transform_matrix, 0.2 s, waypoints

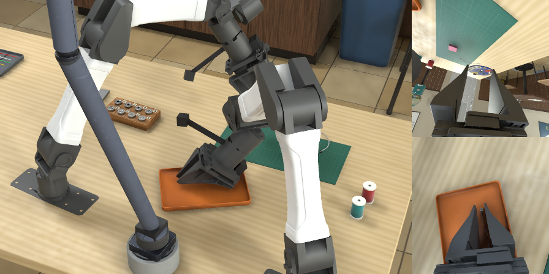R 220 71 20, -37 52 -77, 82 57 -1, 16. L 466 41 113, 20 -52 -83, 90 43 -5, 43. Camera -743 -544 1007, 69 40 -61, 50 -87 0
right matrix: -0.435 0.822 -0.367 0.220 0.637 0.569 0.520 0.071 0.636 -0.008 -0.771 0.020; gripper: 0.016
left matrix: -0.383 0.901 0.203 0.466 0.739 0.430 -0.518 0.041 -0.554 -0.049 -0.831 0.113; gripper: 0.043

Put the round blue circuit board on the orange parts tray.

right matrix: -0.429 0.825 -0.369 0.217 0.640 0.565 0.520 0.070 0.637 -0.013 -0.770 0.063
left matrix: -0.383 0.901 0.202 0.465 0.739 0.430 -0.518 0.040 -0.554 -0.049 -0.831 0.113; gripper: 0.034
